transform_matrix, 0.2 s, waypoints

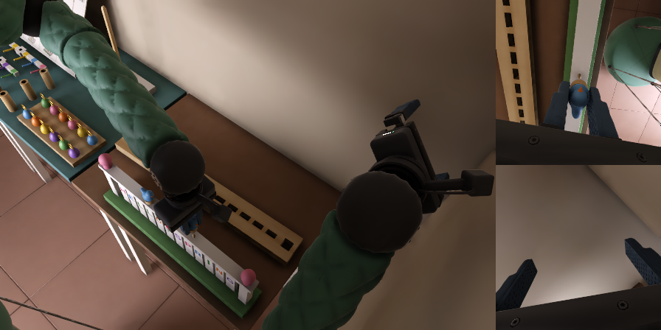R 705 -357 498, 95 -1 -32, -21 -77 -61, 110. L 476 -70 209, 2 -2 -100, -99 10 -2, 23. Camera 257 -351 919, 47 33 -82, 63 -78 5
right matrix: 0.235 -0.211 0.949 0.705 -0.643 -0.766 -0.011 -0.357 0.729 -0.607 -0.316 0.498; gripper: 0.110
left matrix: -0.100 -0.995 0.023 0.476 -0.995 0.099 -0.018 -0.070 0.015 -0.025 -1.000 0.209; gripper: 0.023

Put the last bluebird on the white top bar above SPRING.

right matrix: 0.235 -0.211 0.949 0.705 -0.642 -0.767 -0.011 -0.357 0.730 -0.606 -0.316 0.499
left matrix: -0.082 -0.996 0.030 0.476 -0.996 0.082 -0.021 -0.070 0.019 -0.031 -0.999 0.186; gripper: 0.000
